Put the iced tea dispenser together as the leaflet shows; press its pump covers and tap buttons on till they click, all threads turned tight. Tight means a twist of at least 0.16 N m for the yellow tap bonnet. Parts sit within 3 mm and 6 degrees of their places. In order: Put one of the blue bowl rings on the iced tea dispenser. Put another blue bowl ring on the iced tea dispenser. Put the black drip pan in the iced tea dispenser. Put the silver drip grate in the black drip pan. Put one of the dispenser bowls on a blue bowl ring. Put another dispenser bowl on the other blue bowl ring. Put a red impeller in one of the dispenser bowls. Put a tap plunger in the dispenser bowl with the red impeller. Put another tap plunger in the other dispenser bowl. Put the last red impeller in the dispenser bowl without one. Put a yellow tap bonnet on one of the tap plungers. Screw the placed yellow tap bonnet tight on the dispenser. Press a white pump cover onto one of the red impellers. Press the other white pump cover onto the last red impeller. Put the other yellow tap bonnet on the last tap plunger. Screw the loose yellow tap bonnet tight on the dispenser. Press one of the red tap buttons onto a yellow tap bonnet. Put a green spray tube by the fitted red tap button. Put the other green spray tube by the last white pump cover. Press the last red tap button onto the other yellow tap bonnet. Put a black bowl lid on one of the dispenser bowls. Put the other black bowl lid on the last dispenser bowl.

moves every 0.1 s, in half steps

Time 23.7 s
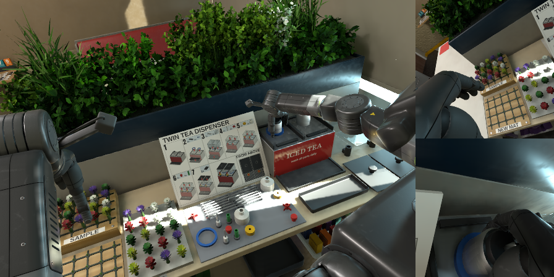C534 R552672513501600500539500592073t514502624i521592625m504590625r488584622l473583611e595612432 L428585342500600500552500415096t515512623i521394624m504394625r487393622l472396602e464573257

Rt500498500i500502500m500503500r500503500l500504499
Rt500494500i500505500m500506500r500507500l499509497
Rt500493500i500506500m500509500r500512500l500509497
Rt501496500i500503500m500508500r500510500l500508497
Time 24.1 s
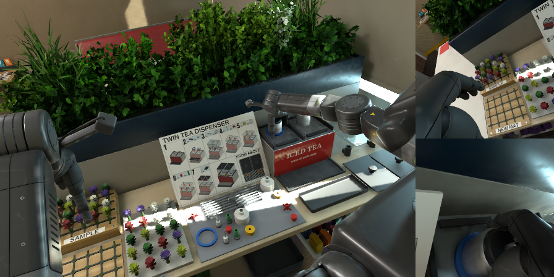C534 R552672513501600500539500592082t514498624i521596625m504595625r488590622l473587610e595612432 L428585342500600500552500415096t515512623i521394624m504394625r487393622l472396602e464573257

Rm500506500l499507497
Rm500501500l499507497
Rm500498500l499507497
Rm500497500l499507497
R502496500
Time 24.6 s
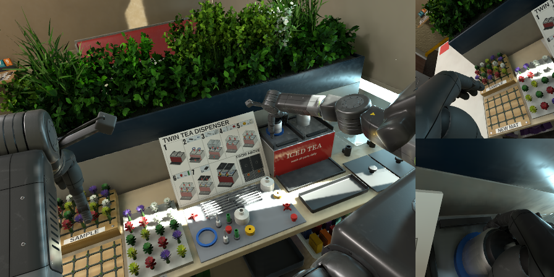C534 R552672513501600500539500592088t515496624i521598625m504600625r488598622l474593608e595612432 L428585342500600500552500415096t515512623i521394624m504394625r487393622l472396602e464573257

hold
Rm500499500
R504498499
hold
hold
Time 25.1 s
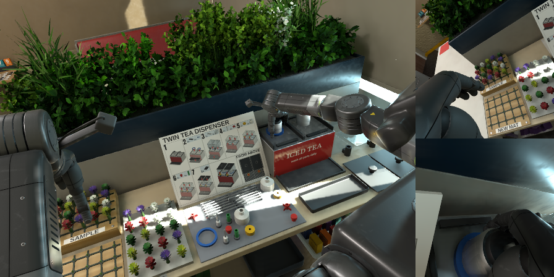C534 R552672513501600500539500592087t515496624i521598625m504598625r488598622l473595607e595611432 L428585342500600500552500415096t515512623i521394624m504394625r487393622l472396602e464573257

R502478500500498500500
R502456498500496500500m500499500l499503499
R501428496500492500500
R498410492500488500500
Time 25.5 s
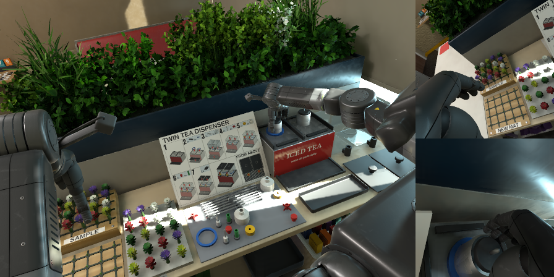C534 R551663513501600500535499594086t515496624i521598625m504597625r488598622l472597606e597607433 L428585342500600500552500415096t515512623i521394624m504394625r487393622l472396602e464573257

R493394487500484500500
R485390478500482500500e524436499
R477400466500482500500
R468414453500482500500
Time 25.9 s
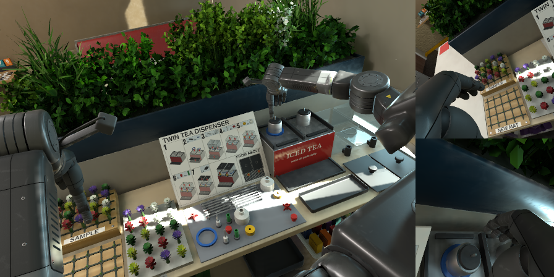C534 R547643508501600501524499597086t515496624i521598625m504597625r488598622l472598606e602595433 L428585342500600500552500415096t515512623i521394624m504394625r487393622l472396602e464573257

R457436439500484500500
R449456429500484500500
R441482418498482500500
R435500413498482500500e493484493
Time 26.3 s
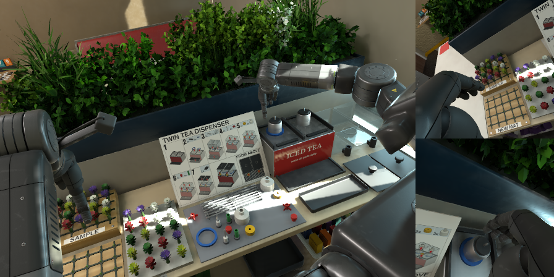C534 R536636493501600501512499599086t515496624i521598625m504597625r488598622l472598606e604590432 L428585342500600500552500415096t515512623i521394624m504394625r487393622l472396602e464573257

R435518411498482500500
R435528411500482500500
R437540411500482500500
R438542415500482502500
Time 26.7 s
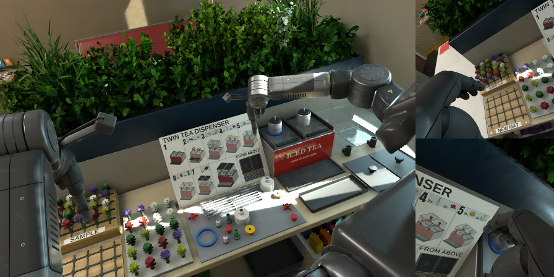C534 R522642476501600501500499600086t515496624i521598625m504597625r488598622l472598606e600590431 L428585342500600500552500415096t515512623i521394624m504394625r487393622l472396602e464573257

R440546414498482502500e468510492
R440548416498482500500
R440548416498482500500
R442550418500482500500
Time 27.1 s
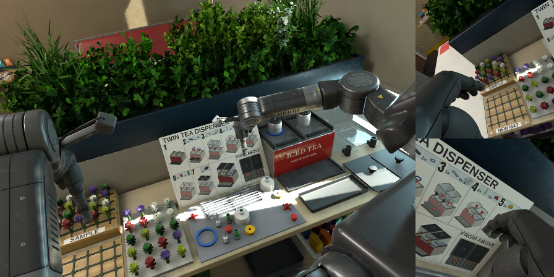C534 R511650461501600501489499599086t515496624i521598625m504597625r488598622l472598606e593593430 L428585342500600500552500415096t515512623i521394624m504394625r487393622l472396602e464573257

R442552416500480500500
R442552418500480502500e449520480
R442552418498482502500
R442552418500482500500
